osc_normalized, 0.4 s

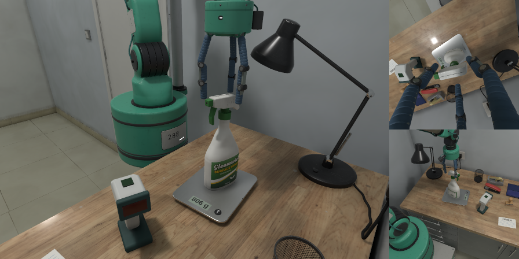R 511 -153 289, 0 0 -100, -29 96 0, 84. Camera 827 -610 466, -60 66 -45, 74 67 0

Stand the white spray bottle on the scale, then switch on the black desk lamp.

[0.358, 0.215, 0.124, 0.140, -0.024, 0.096, -0.32]
